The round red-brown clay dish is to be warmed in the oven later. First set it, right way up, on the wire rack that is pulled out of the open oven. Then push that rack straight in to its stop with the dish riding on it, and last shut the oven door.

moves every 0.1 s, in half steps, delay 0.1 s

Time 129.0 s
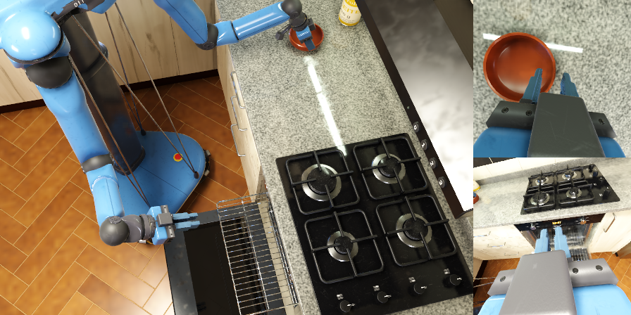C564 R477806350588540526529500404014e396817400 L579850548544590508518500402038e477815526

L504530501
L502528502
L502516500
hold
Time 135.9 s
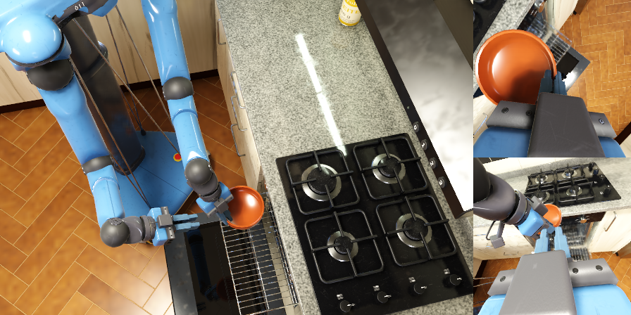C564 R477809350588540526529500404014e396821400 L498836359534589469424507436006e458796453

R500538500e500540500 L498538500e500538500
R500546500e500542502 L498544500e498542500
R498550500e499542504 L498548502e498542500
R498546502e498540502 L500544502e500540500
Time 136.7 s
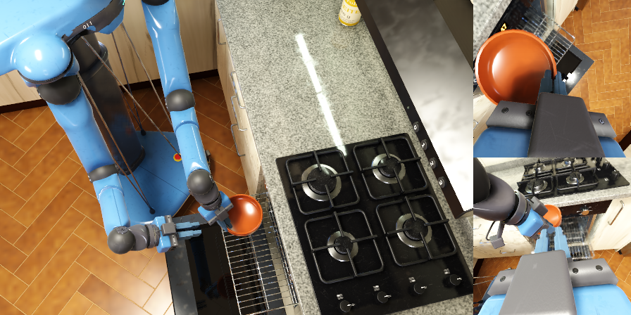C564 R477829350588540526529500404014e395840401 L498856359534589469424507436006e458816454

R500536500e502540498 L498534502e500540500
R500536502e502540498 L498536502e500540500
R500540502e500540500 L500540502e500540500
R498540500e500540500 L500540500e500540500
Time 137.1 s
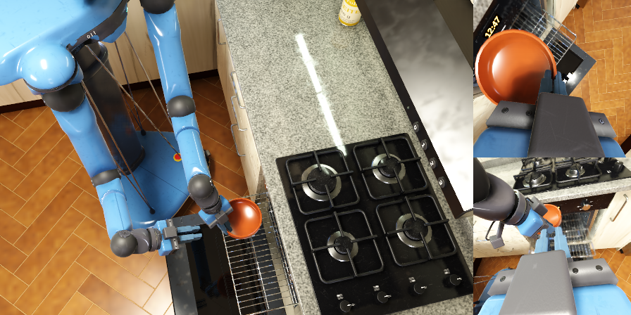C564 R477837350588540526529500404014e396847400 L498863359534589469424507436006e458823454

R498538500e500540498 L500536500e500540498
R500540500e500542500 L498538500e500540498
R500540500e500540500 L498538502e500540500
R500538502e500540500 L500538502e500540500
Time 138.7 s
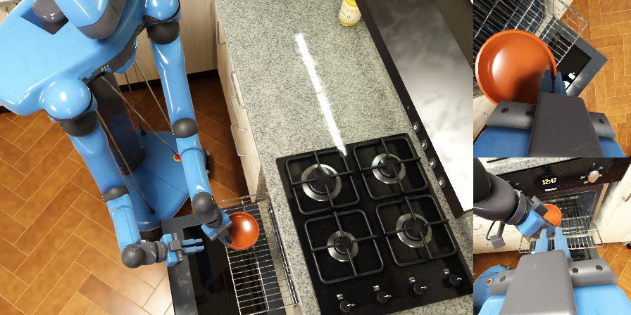C564 R477874349588540526529500404014e396885400 L498900359534589469424507436006e458861454

R500538502e500540500 L498538500e500540498
R500538500e500540500 L500538500e500540500
R498538500e500540498 L500538502e500540500
R498540500e500540500 L500538502e500540500
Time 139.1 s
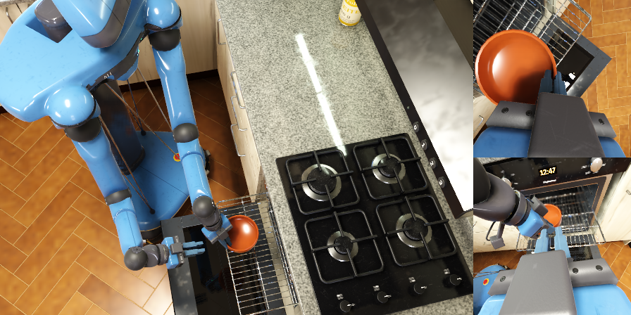C564 R477883350588540526529500404014e396894400 L498909359534589469424507436006e458870454

R500540500e500540500 L500536500e500540500
R500540500e500540500 L500538500e500540498
R500538502e500540500 L500538500e500540500
R500538502e500540500 L498538502e500540500
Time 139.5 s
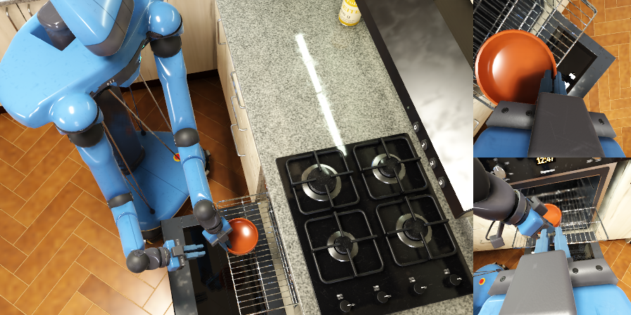C564 R477892349588540526529500404014e396903400 L498918359534589469424507436006e458878454

R500540500e500540500 L498538502e500540500
R498540500e500540500 L500538500e500540500
R498534500e500540498 L500534500e500538498
R500530500e501538496 L500528500e500538498
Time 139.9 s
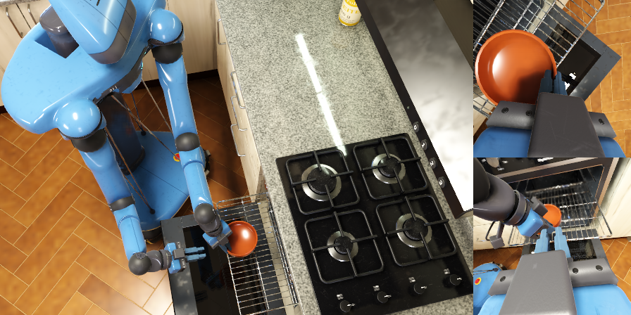C564 R477901350588540526529500404014e396912400 L498927359534589469424507436006e458887454

R500524500e503534495 L500522500e500534498
R500516502e502524498 L500516500e500524498
R500510502e500512500 L500508502e500512500
L498502502
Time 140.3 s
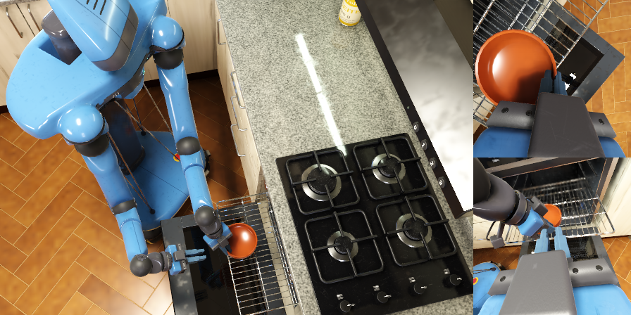C564 R477905350588540526529500404014e396917400 L498932359534589469424507436006e458893453

R498502500
hold
L500500500
hold
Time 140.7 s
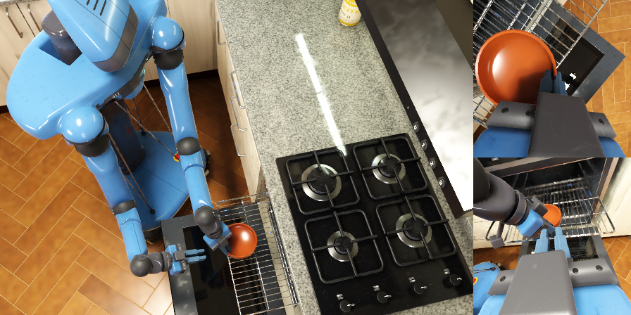C564 R477906350588540526529500404014e396917400 L498932359534589469424507436006e458893453

hold
R500502500
R500506500e500508500 Le500506498
R500512502e500514500 L500496500e500512498
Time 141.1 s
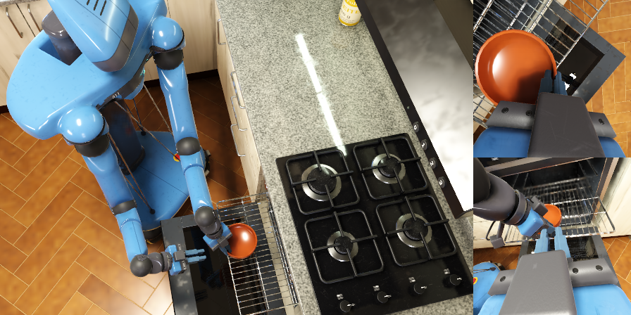C564 R477906350588540526529500404014e396917400 L498932359534589469424507436006e458893453

R500516502e500518500 Le499514496
R500520500e500520500 Le501516496
R500524500e500526498 Le501520496
R500528500e500530498 Le501524494
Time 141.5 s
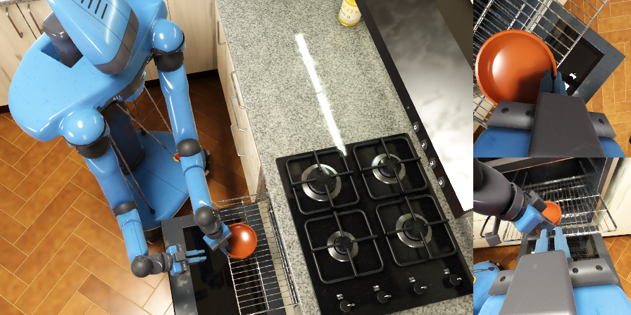C564 R477910350588540526529500404014e396921400 L498932359534589469424507436006e458896453

R498532500e500534500 Le501526494
R498534500e500536500 Le501528492
R500538500e500540500 Le501528492
R500540500e500540500 Le502528490
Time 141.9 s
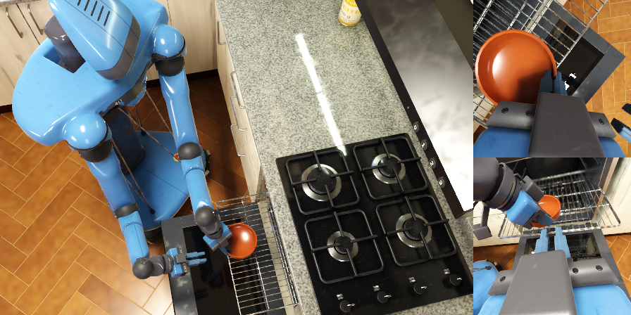C564 R477918350588540526529500404014e396931400 L498932359534589469424507436006e459903451

R500542502e500540500 Le502528490
R500542502e500540500 Le502528490
R500542500e500542500 Le502526490
R500542500e500542500 Le502526490
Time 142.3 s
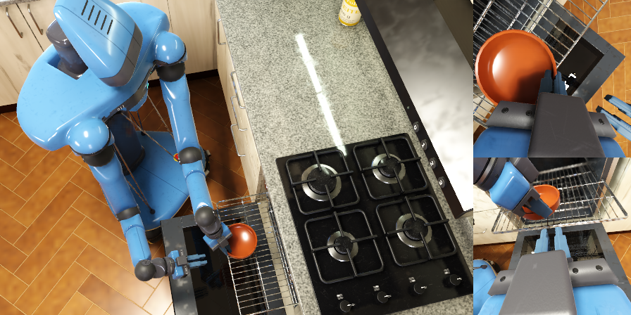C564 R477928350588540526529500404014e396940400 L498932359534589469424507436006e459910449

R498542500e500542500 Le502526488
R498540500e500542500 Le502526488
R500536500e502540498 Le502524488
R500534500e502538498 Le502522488
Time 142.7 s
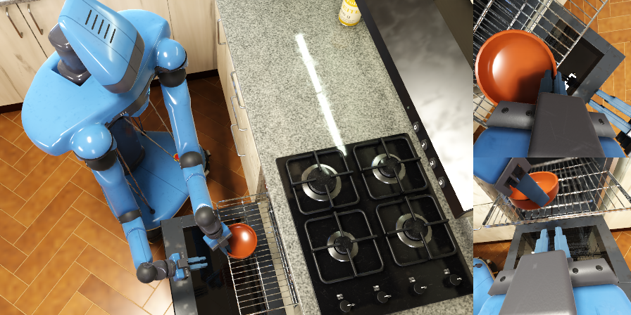C564 R477937350588540526529500404014e396949400 L498932359534589469424507436006e460915446

R500532502e500534498 L500498502e502520490
R500526502e500530500 Le501516492
R500522500e500524500 Le501512492
R500520500e500520500 L500500500e501510494
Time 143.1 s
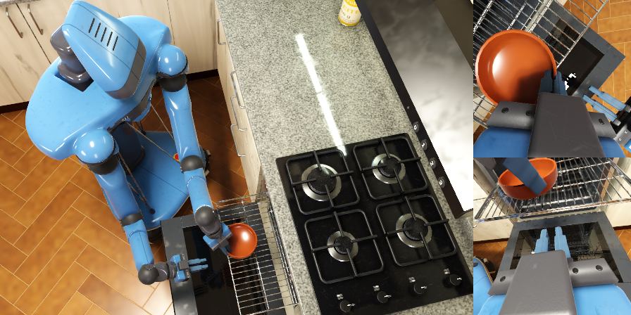C564 R477943350588540526529500404014e396954400 L498932359534589469424507436006e460918445

R500516500e500514500 L500500500e499508496
R498510500e500510500 Le500506498
hold
hold
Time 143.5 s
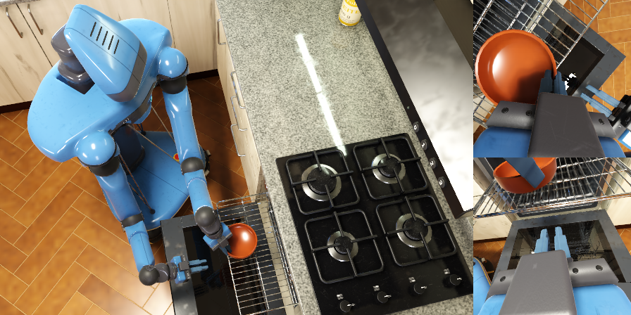C564 R477946350588540526529500404014e396958400 L498932359534589469424507436006e461920444

hold
hold
L515504492
L534510483504500499500
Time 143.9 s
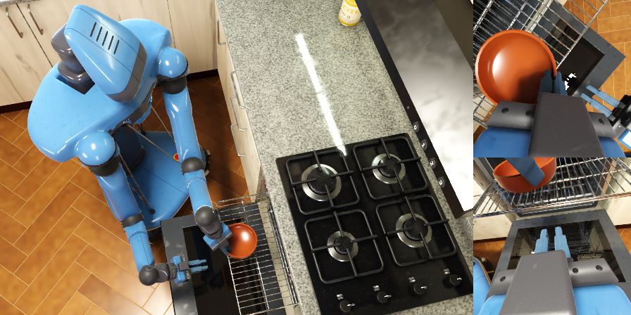C564 R477946350588540526529500404014e396958400 L499933358534589470424507436006e461920443

L547512477
L552514472502500500500
L547516475502500500500
L536516482
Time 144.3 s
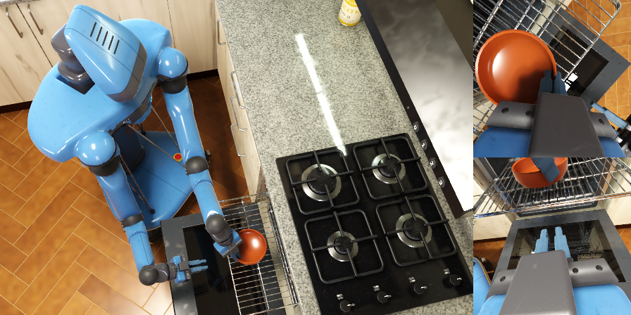C564 R477946350588540526529500404014e396958400 L509936353533590472424508436006e466914441

L526518488
L517520491
L507512495
L502502500
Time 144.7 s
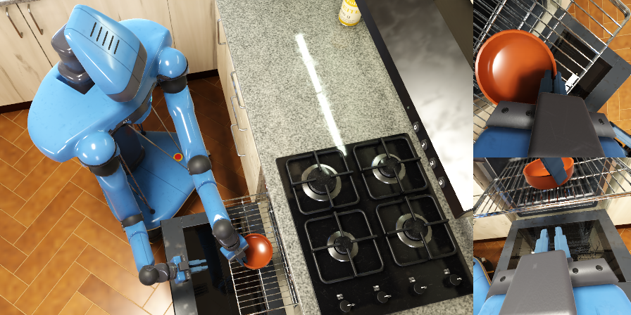C564 R477946350588540526529500404014e396958400 L514941351533590472424508436006e469909440

hold
hold
hold
L500502500
L500506500502500500500
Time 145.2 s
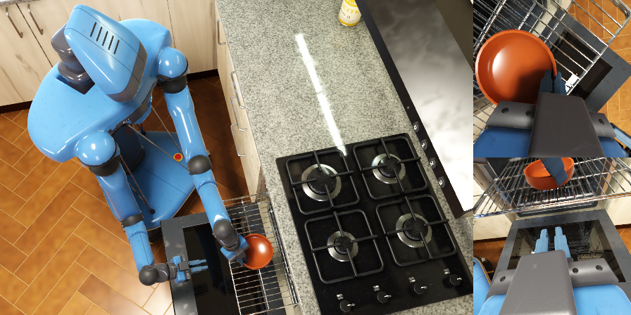C564 R477946350588540526529500404014e396958400 L514941351534590472424508436006e469909440

L500508500
L500508500
L500508500
L498510500
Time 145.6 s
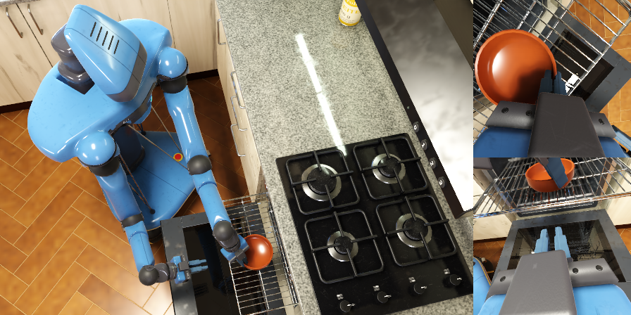C564 R477946350588540526529500404014e396958400 L514943351534590472424509436006e469909440

L500498500
hold
hold
hold
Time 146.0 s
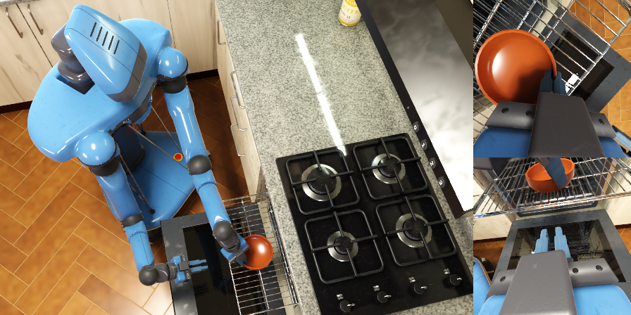C564 R477946350588540526529500404014e396958400 L514942351534590472424509436006e469909440

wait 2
L498500502500500500524
hold
L500500500500500502500
L500500500
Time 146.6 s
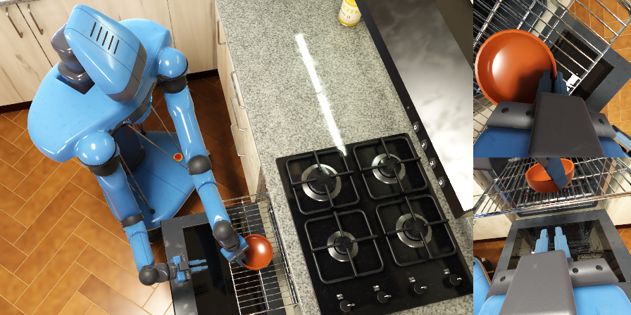C564 R477946350588540526529500404014e396958400 L514943351533590472424508436025e469909440

hold
hold
L498498500
L496478501
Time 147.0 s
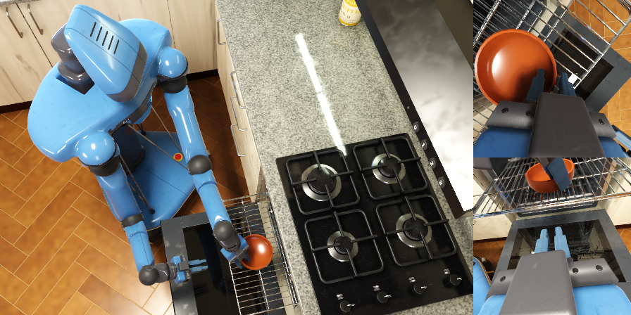C564 R477946350588540526529500404014e396958400 L514943351533590472424508436030e469909440

L492454499
R519500505 L488444516499496496500
R544502510 L488446538497488490500
R563504513 L493464564496480484500
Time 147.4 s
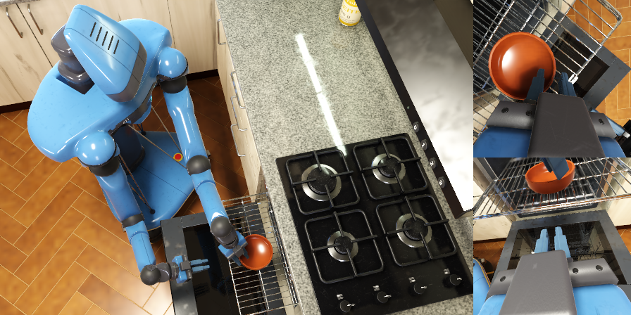C564 R479947350588540526529500404014e396958400 L512933353536589472425509434030e468909439

R571502516 L497482585495476481500
R563502513 L499494597493474479500
R548500511 L499494599493472479500
R540500508 L499494599495470479500
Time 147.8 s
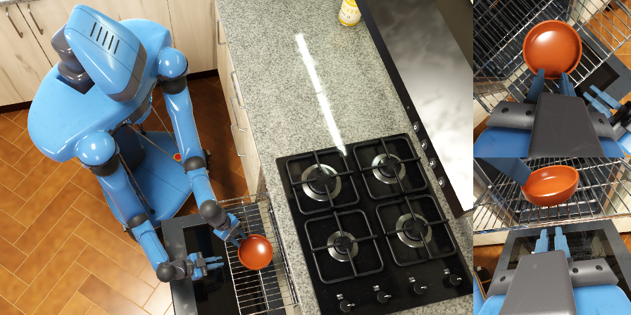C564 R495947354588540527529500404014e403956399 L511929374555580476442515420030e461929450

R540500508500502500500 L499494599494470477500
R554500512 L499494599494470477500
R569498514 L497492600495470479520
R577500517500502502500 L499494599495470479500
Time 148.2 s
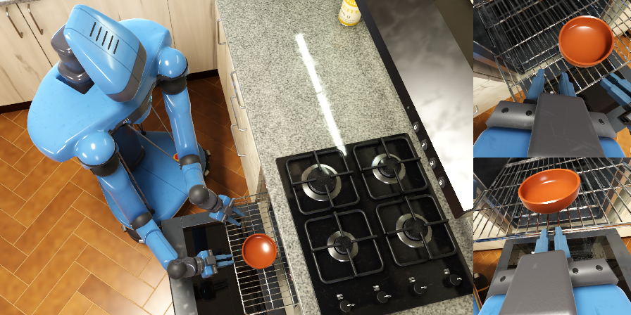C564 R504947356588540526528500404014e406955398 L510927393569570484461518410030e456938458

R579500516498504502500 L499494599494472477500
R581500516 L497492602494472477500
R581500516500502500500 L495492602492470477500
R579500516500502500500 L495492600493470479500
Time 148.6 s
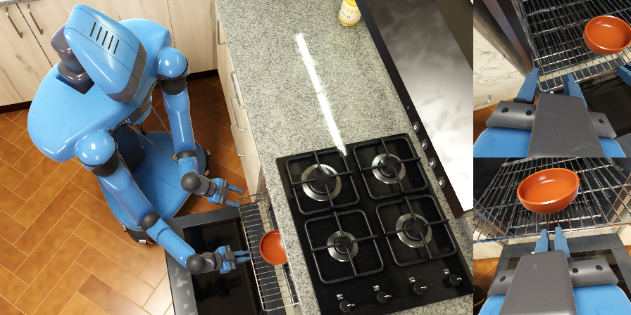C564 R524947360588541524527500404014e417951396 L509925417583555498487517402050e450950473

R579500516500502502500 L495492602495470479500
R581498516500504502500 L495492602494470477500
R581498516 L495492602494470477500
R579500516498502500500 L495490602492472477500
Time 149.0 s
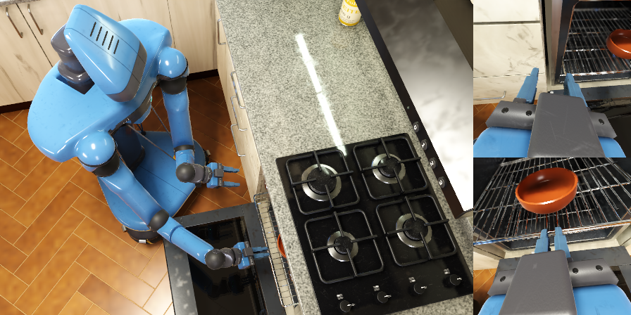C564 R540947363588542523525500403014e425946395 L508924437589543512507513401050e447955482

R577500517 L493490602492472477500
R567500514500502502500 L493492600495472479500
R552498510 L492492596495472481500
R529498506500502500500 L494494580495476483500
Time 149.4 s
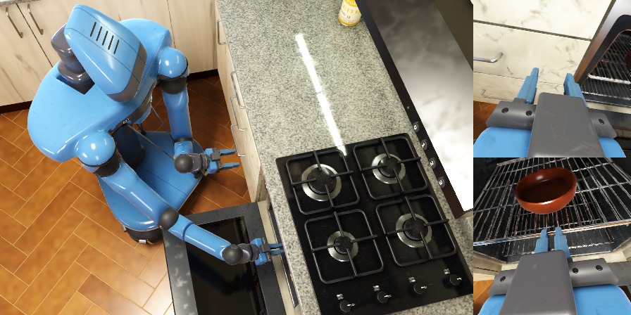C564 R557947367588543522524500403014e438937394 L506921461591529531531504405050e444961499

R510500502 L495496559496482486500
L497496535499488492500
R500500500
hold
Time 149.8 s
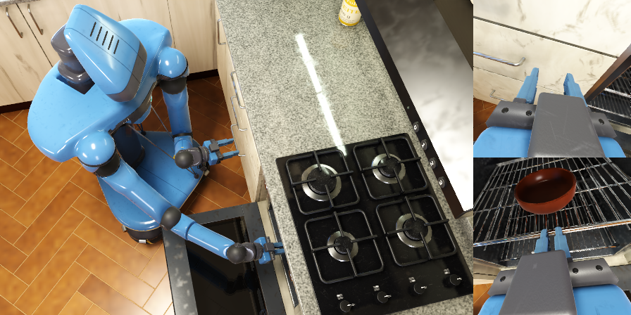C564 R558947367588543521523500403014e439937395 L505921469589523538539500408050e443962504

hold
R502500500
R506500501
R510500502
R512500502
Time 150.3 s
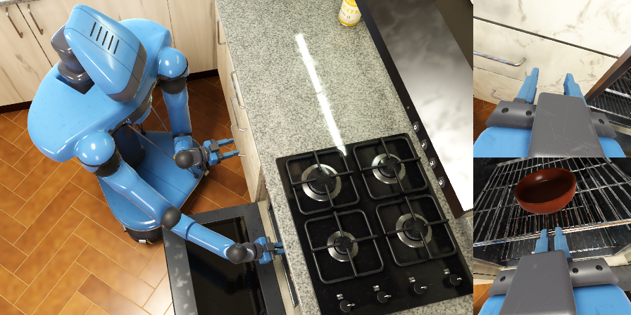C564 R559947367588543521523500403014e439936395 L505921469589523539540500408050e443962504

R512500502
R510500502
R510500502
R510500502
